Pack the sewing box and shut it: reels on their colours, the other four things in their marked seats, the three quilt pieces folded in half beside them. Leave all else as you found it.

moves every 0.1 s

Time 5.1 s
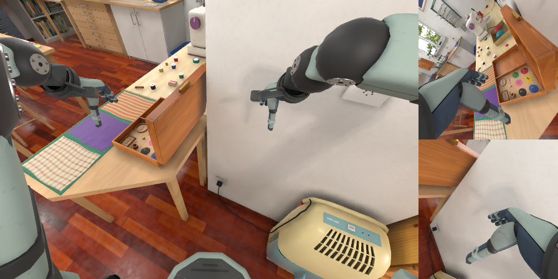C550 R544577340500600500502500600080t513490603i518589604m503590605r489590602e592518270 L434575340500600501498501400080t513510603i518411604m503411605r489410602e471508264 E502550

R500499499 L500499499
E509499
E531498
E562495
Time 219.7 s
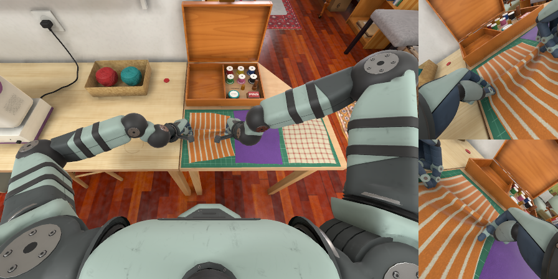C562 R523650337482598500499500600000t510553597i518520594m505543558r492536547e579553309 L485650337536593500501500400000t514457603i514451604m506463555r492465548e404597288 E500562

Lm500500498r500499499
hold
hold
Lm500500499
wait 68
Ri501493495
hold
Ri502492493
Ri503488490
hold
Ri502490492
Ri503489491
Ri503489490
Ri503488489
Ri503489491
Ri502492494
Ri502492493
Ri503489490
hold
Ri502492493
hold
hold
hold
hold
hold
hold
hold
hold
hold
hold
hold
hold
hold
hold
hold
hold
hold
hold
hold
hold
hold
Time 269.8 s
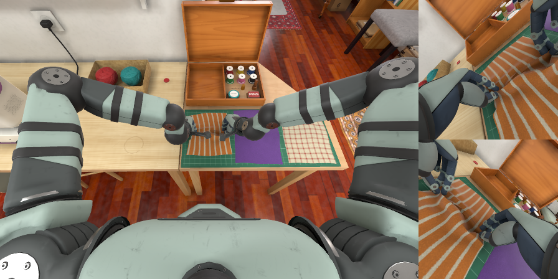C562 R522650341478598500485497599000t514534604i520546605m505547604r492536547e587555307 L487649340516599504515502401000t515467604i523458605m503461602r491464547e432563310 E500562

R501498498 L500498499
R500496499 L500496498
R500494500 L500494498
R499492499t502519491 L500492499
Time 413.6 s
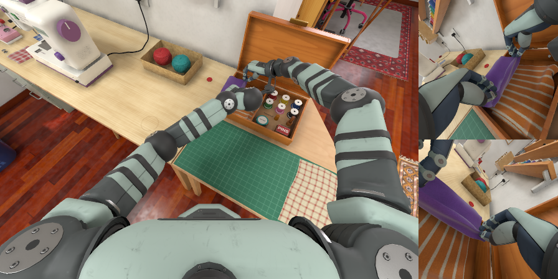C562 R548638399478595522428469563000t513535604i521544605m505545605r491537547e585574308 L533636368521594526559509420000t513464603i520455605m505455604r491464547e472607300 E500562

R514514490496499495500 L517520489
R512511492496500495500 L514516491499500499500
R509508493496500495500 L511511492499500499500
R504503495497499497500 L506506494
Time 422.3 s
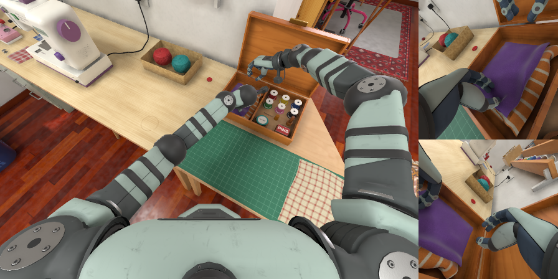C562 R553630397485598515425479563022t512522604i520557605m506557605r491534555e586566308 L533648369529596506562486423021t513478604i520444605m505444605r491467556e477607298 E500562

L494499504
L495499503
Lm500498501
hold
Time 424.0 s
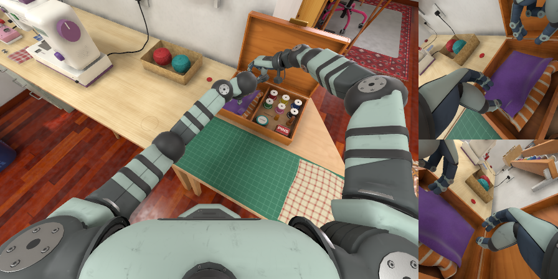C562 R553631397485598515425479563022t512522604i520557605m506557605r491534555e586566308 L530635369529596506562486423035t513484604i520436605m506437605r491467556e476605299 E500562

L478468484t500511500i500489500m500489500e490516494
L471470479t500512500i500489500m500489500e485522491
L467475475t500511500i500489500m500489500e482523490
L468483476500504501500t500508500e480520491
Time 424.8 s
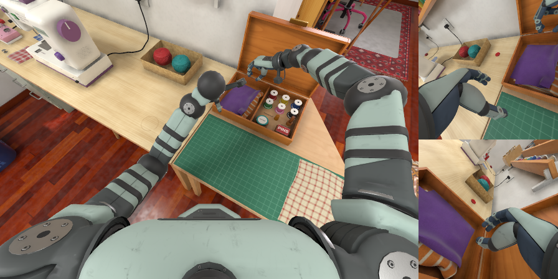C562 R553630397485598515425479563022t512522604i520557605m506557605r491534555e586566308 L507621353525597503545491411068t512501605i520420605m506421605r491467556e462623290 E500562

L474500484503516504500e480517485
L474501484503516504500e478515485
L474501484503516503500e477513486
L473501484503516503500e477511486
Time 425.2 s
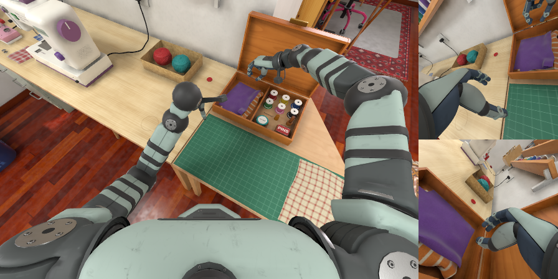C562 R553630397485598515425479563022t512522604i520557605m506557605r491534555e586566308 L496622347521598502523497403068t512501605i520420605m506421605r491467556e452629284 E500562

L474500484503516504500e479509487
L477500486502514504500e482506489
L481501488502512503500e485504492
L485501490502509502500e489503494
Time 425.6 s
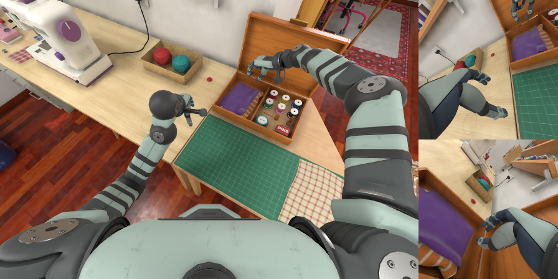C562 R553630397485598515425479563022t512522604i520557605m506557605r491534555e586566308 L486622341517599502504502400068t512501605i520420605m506421605r491467556e444632279 E500562

L489500493501506502500e493501496
L494499496e497500499
L498500498500501501500
hold
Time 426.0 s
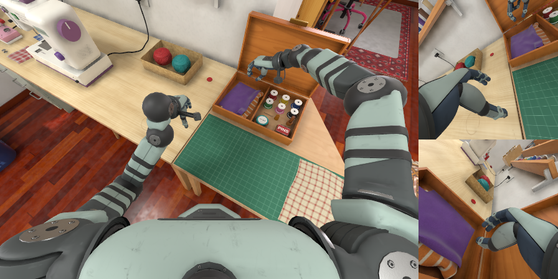C562 R553630397485598515425479563022t512522604i520557605m506557605r491534555e586566308 L484622340516599502500502400068t512501605i520420605m506421605r491467556e442633278 E500562

hold
hold
hold
L500499499
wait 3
Rt500497501i499505502m499497498
Rt500487502i498515502m499486489
Rt500476500i495525500m499481474
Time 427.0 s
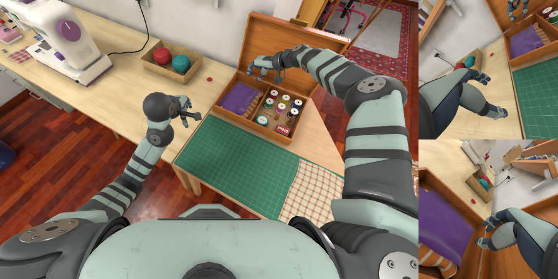C562 R553630397485598515425479563027t512518606i519563607m505551601r491534555e586566308 L484622340515599502500502400068t512501605i520420605m506421605r491467556e442633278 E500562

Rt501473498i495525497m500484464
Rt501479497i495517496m500495473
Rm501499487
Rt500495499m501499495
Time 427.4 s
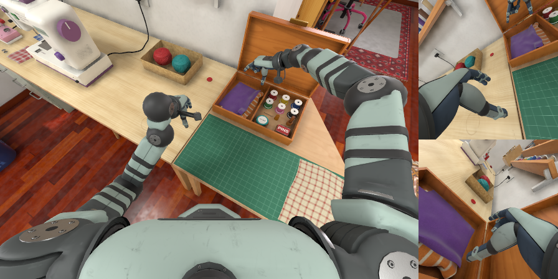C562 R553630397485598515425479563059t513491604i513588604m505537566r491534555e586566308 L484622340515599502500502400068t512501605i520420605m506421605r491467556e442633278 E500562

Rm501500496
hold
hold
hold
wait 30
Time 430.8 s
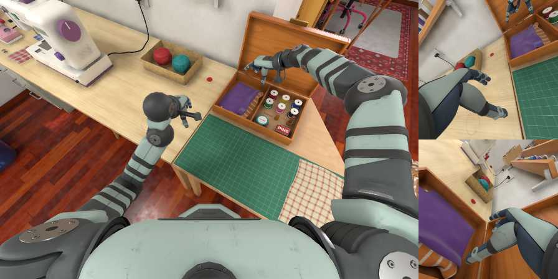C562 R553630397485598515425479563061t513489603i513589603m506537562r491534555e586566308 L484622340515599502500502400068t512501605i520420605m506421605r491467556e442633278 E500562

R495499492499498498500
R490499485498496496500
R485499478496494493500 L500499499
R482499473494492491500
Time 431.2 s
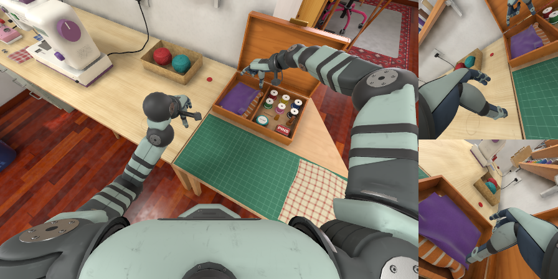C562 R549630390492599510420488559061t513489603i513589603m506537562r491534555e587561307 L484622340515599502500502400068t512501605i520420605m506421605r491467556e442633278 E500562

R479499469494490491500e493481500
R478500467493489490500e491483500
R479500468493489490500
R480502470493490490500
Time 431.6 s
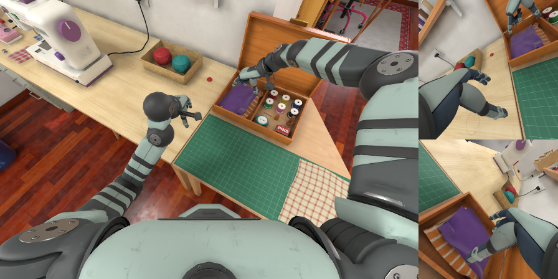C562 R540631377505600500411505546061t513489603i513589603m506537562r491534555e584552307 L485622340515599502500502400068t512501605i520420605m506421605r491467556e442633278 E500562

R481508472494492492500
R482514474496494494500
R485521479498497497500
R489525484
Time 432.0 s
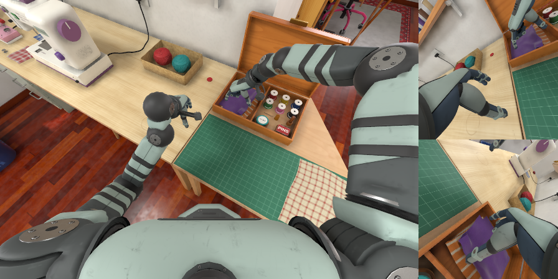C562 R534638367513599495409514539061t513489603i513589603m506537562r491534555e579549308 L485622340515599502500502400068t512501605i520420605m506421605r491467556e442633278 E500562

R493523489
R495516493
R497508496
hold
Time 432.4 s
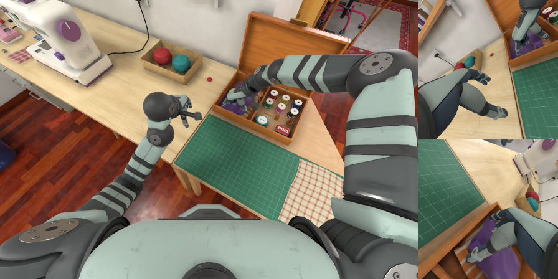C562 R532644364513599495409514539061t513489603i513589603m506537562r491534555e579553309 L485622340515599502500502400068t512501605i520420605m506421605r491467556e442633278 E500562

hold
R500499499
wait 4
R501499500
hold
hold
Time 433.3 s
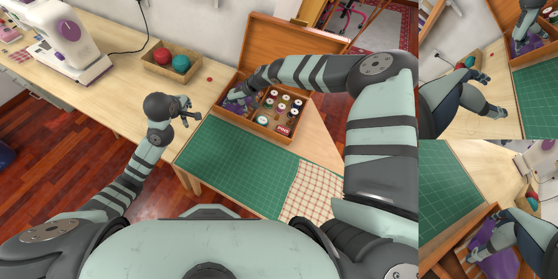C562 R532644365513599495409514539061t513489603i513589603m506537562r491534555e579553309 L485622340515599502500502400068t512501605i520420605m506421605r491467556e442633278 E500562

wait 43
R498503499
R496506499
R495507500
R496507500
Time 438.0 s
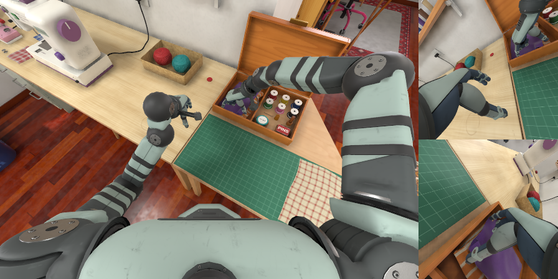C562 R531647365513599495409514539061t513489603i513589603m506537562r491534555e578555309 L485622340515599502500502400068t512501605i520420605m506421605r491467556e442633278 E500562

R498505499
R500503499
hold
R500501499
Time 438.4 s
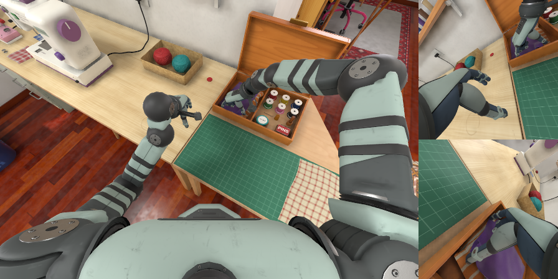C562 R530648365513599495409514539061t513489603i513589603m506537562r491534555e577556310 L485622340515599502500502400068t512501605i520420605m506421605r491467556e442633278 E500562

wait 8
Ri500499500
Ri500498501
Ri500496501
Ri500495501
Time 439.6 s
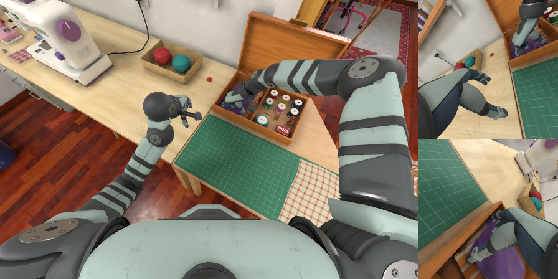C562 R530649365513599495409514539060t513489603i513586604m506537562r491534555e577556310 L485622340515599502500502400068t512501605i520420605m506421605r491467556e442633278 E500562

Ri500495501
Ri500496501
Ri500496501
Ri500496501
Ri500496501
Ri500496501
Ri500496501
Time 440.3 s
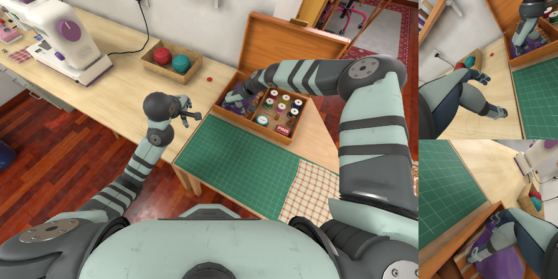C562 R530649365513599495409513539056t513489603i513579606m506537562r491534555e577556310 L485622340515599502500502400068t512501605i520420605m506421605r491467556e442633278 E500562

hold
hold
hold
hold
Ri501499500
hold
Ri501500500
hold
hold
hold
hold
hold
hold
Ri500499500
hold
Ri499500500
hold
hold
hold
Ri501500500
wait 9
Ri500499500
hold
hold
R500501499
hold
R498501500
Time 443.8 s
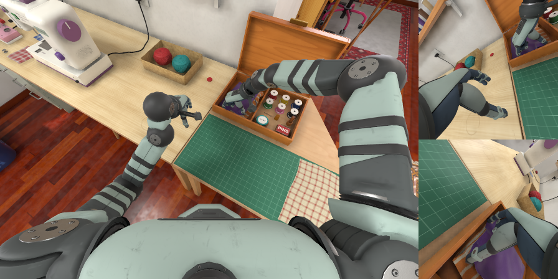C562 R530649365512599495409513539056t513489603i513578606m506537562r491534555e577556310 L485622340515599502500502400068t512501605i520420605m506421605r491467556e442633278 E500562

R497501502i500499501
R496501503
R495501504
R496502505i500502499
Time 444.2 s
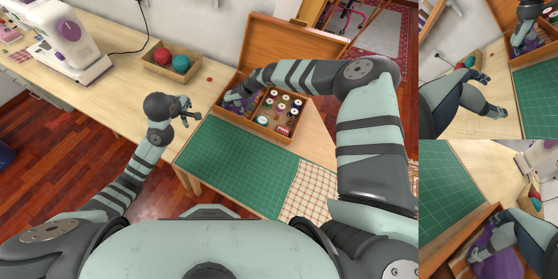C562 R529649367512599495409513539054t513489603i513575607m506537562r491534555e575557311 L485622340515599502500502400068t512501605i520420605m506421605r491467556e442633278 E500562

R497502505i500504499
R498502503i500506499
Ri499506499
hold
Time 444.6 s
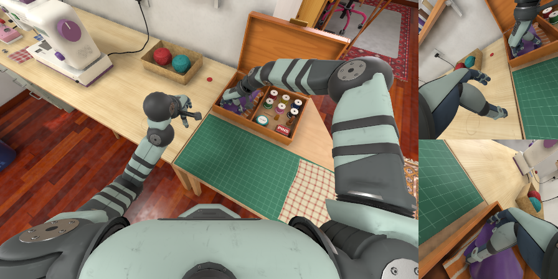C562 R528649368512599495409513539055t513489603i513577606m506537562r491534555e574558311 L485622340515599502500502400068t512501605i520420605m506421605r491467556e442633278 E500562

hold
Ri500504499
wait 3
Ri500502500
Ri500501500
hold
hold
Ri501500500
hold
R500501499
hold
hold
Ri501499500
hold
Ri500499501
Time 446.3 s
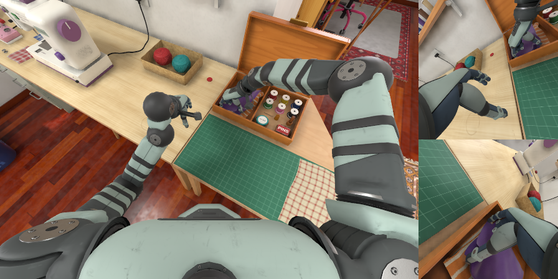C562 R528649368512599495409513539056t513489603i513580605m506537562r491534555e574558311 L485622340515599502500502400068t512501605i520420605m506421605r491467556e442633278 E500562

Ri500498501
hold
hold
hold
hold
hold
Ri501500500
hold
hold
hold
hold
Ri500501500
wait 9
Ri500502499
hold
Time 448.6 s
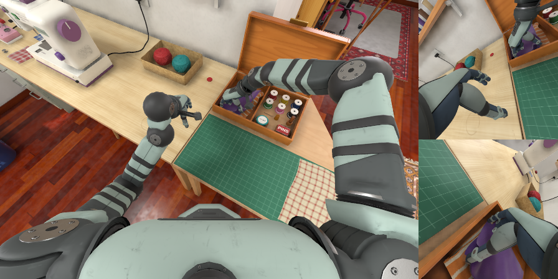C562 R528649368512599495409513539056t513489603i513580606m506537562r491534555e574558311 L485622340515599502500502400068t512501605i520420605m506421605r491467556e442633278 E500562

hold
Ri500501500
hold
Ri500500501
hold
Ri500499500
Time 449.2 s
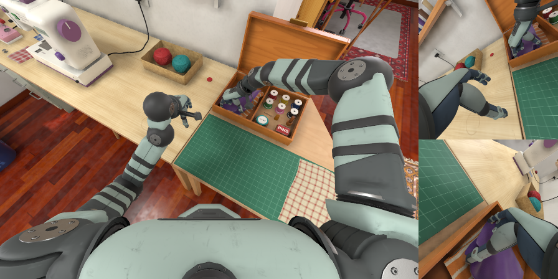C562 R528649368512599495409513539056t513489603i513580606m506537562r491534555e574558311 L485622340515599502500502400068t512501605i520420605m506421605r491467556e442633278 E500562

Ri501500500
Ri501501499
hold
R500501499i500502500
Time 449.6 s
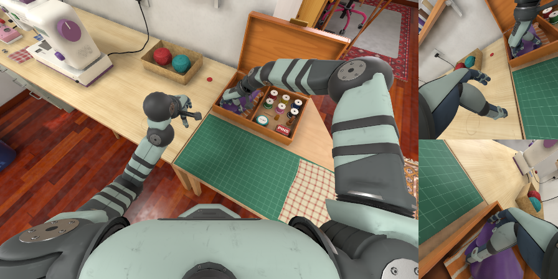C562 R528649368512599495409513539056t513489603i513580605m506537562r491534555e574558311 L485622340515599502500502400068t512501605i520420605m506421605r491467556e442633278 E500562

R500500499i500501500
hold
R499499499
hold
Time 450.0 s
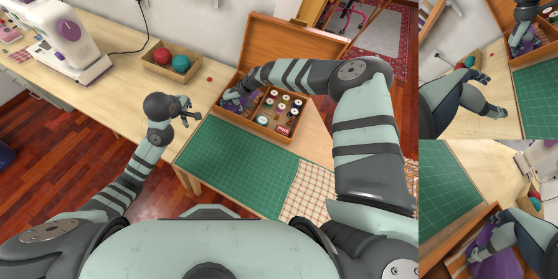C562 R528649368513599495409513539057t513489603i513580606m506537562r491534555e574558311 L485622340515599502500502400068t512501605i520420605m506421605r491467556e442633278 E500562

hold
hold
R500499499i500499500
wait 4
Ri500499501
Ri500505500
Ri500508498
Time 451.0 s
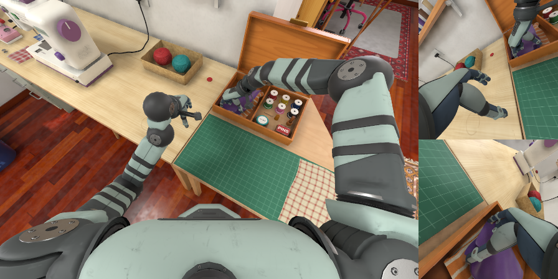C562 R528648368513599495409514539057t513489603i513581606m506537562r491534555e574557311 L485622340515599502500502400068t512501605i520420605m506421605r491467556e442633278 E500562

Ri500508497
Ri500506498
Ri500505498
hold
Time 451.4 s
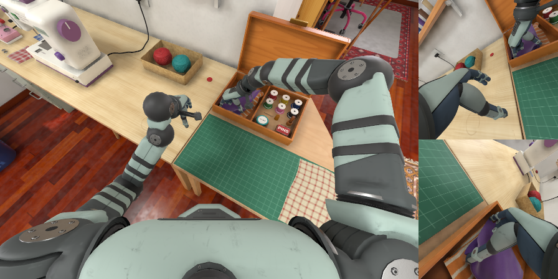C562 R528648368513599495409514539061t513489603i513588604m506537562r491534555e574557311 L485622340515599502500502400068t512501605i520420605m506421605r491467556e442633278 E500562

Ri500501500
hold
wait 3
R501499500
R501499502
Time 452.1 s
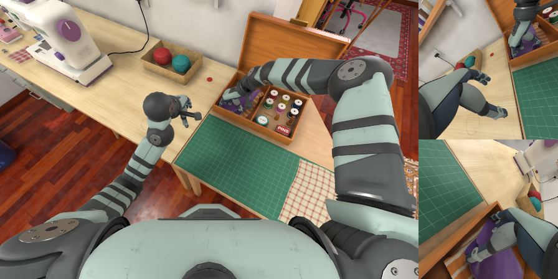C562 R528648368513599495409514539061t513489603i513589604m506537562r491534555e574558311 L485622340515599502500502400068t512501605i520420605m506421605r491467556e442633278 E500562

R501499502
R501499502
R501498500
R501497499
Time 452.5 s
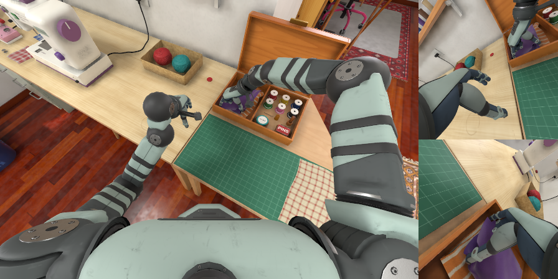C562 R529648369513599495409514539061t513489603i513589604m506537562r491534555e573558311 L485622340515599502500502400068t512501605i520420605m506421605r491467556e442633278 E500562

R501495499
R501492498
R502486498
R503480497
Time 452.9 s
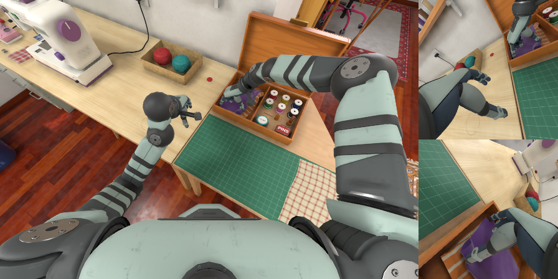C562 R529645369513599495409514539061t513489603i513589604m506537562r491534555e574555310 L485622340515599502500502400068t512501605i520420605m506421605r491467556e442633278 E500562

R504474496
R504470496e507484494
R504470494e508484493
R503473491e507484493
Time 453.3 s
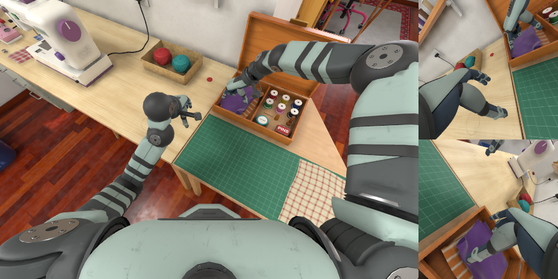C562 R531633368513599495409514539061t513489603i513589604m506537562r491534555e578548307 L485622340515599502500502400068t512501605i520420605m506421605r491467556e442633278 E500562

R502481490e506488494
R500488491
R500494494
hold
